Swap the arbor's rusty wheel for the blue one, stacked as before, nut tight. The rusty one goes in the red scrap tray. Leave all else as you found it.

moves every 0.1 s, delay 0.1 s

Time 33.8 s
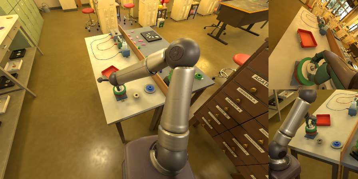C552 R473657377500600500500500600032t515522624i524569626m506569625r490540562l479540556e539549320

R501466500t503525493i498486496m500489496l500501498
R503465501t502521495i499488497m500491497r500501497l500501498e510489484
R506463504t502523494i499487497m500490497l500501498e512490485
R515468514500501500500t503526492i498486496m499489496l500501498
R527478528500502500500t503529491i498485495m499487495r499501499
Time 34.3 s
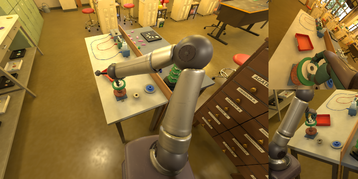C552 R473643378500600500500500600032t515522624i524569626m506569625r490541558l478541552e542544313

R538494540500503500500
R543506545500504500500r500501499
R541519544500504500500m500488496r500502499e517519520
R538530540501504500500e514523525
R532542533501504500500
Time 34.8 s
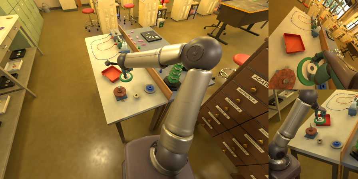C552 R486639392500600500504500600031t515522624i524569625m506569625r490542556l478542551e549547315

R526550526501504500500
R518556518500503500500
R511557511500503500500e495529529
R506552505e495528526
R503542501
